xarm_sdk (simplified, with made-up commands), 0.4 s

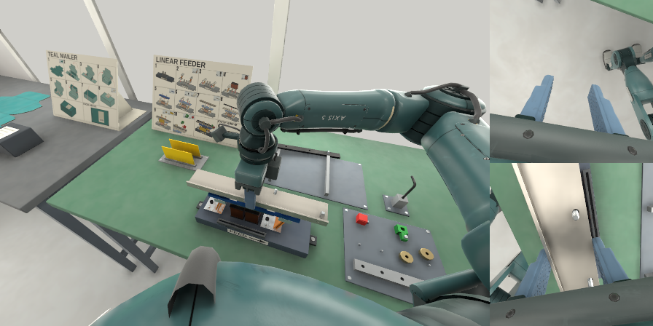R 353 -86 142, 0 0 -100, 87 -50 0, 52. L 329 413 233, 1 0 -100, -43 -90 -1, 45. Base. Head -11 45. Camera 109 -16 491, 69 -14 -71, -19 -98 0
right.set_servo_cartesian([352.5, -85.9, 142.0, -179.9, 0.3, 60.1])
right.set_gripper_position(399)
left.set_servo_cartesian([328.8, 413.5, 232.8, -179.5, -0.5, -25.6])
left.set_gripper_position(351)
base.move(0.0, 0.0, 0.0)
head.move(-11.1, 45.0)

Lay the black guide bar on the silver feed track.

right.set_gripper_position(515)
left.set_servo_cartesian([329.1, 413.4, 233.0, -179.5, -0.5, -25.6])
